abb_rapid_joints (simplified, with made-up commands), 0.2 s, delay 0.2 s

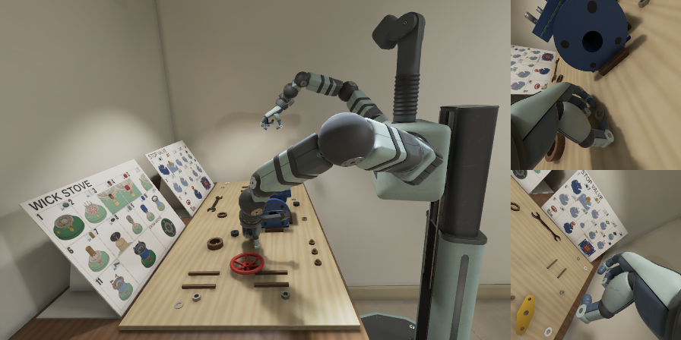R joints 148 42 53 81 64 -25 -61, 559 -286 300, 0 -1 -100, 97 22 0, 28, tips 13 12 91, 13 67 91, 5 37 62, -8 34 56. L joints 128 56 29 105 20 -21 -97, 481 256 10, -1 0 -100, -50 86 0, 18, tips 14 -18 90, 14 -60 91, 5 -36 62, -8 -34 56. Torso joints 674. Base. Camera 231 913 417, 32 -91 -24, -95 -32 -6
T_ROB_R: MoveAbsJ [147.6,41.5,52.6,81.2,64.4,-24.6,-60.7], v10, fine, tool0;
T_ROB_R: g_MoveTo 27.6;
T_ROB_R: Set_thumb [13.3,11.6,90.9];
T_ROB_R: Set_index [13.3,66.9,91.3];
T_ROB_R: Set_middle [5.1,36.8,62.3];
T_ROB_R: Set_ring [-8.4,33.5,55.5];
T_ROB_L: MoveAbsJ [127.5,56.3,28.9,104.9,20.1,-21.2,-97.3], v10, fine, tool0;
T_ROB_L: g_MoveTo 17.5;
T_ROB_L: Set_thumb [14.0,-18.2,89.9];
T_ROB_L: Set_index [14.0,-60.3,91.1];
T_ROB_L: Set_middle [5.2,-36.5,62.3];
T_ROB_L: Set_ring [-8.4,-33.6,55.6];
Set_torso [673.7];
Set_base [0.0,0.0,0.0];

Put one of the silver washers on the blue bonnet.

T_ROB_R: g_MoveTo 27.9;
T_ROB_R: Set_thumb [12.9,11.3,90.9];
T_ROB_R: Set_index [13.2,66.7,91.3];
T_ROB_R: Set_middle [5.1,36.9,61.8];
T_ROB_R: Set_ring [-8.4,33.5,55.4];
T_ROB_L: MoveAbsJ [127.5,56.2,28.9,104.9,20.1,-21.2,-97.2], v10, fine, tool0;
T_ROB_L: g_MoveTo 9.2;
T_ROB_L: Set_thumb [14.0,-23.1,90.2];
T_ROB_L: Set_index [15.1,-52.6,91.8];
T_ROB_L: Set_middle [5.9,-36.6,62.6];
T_ROB_L: Set_ring [-8.4,-33.4,56.0];
Set_base [0.1,-0.1,0.0];
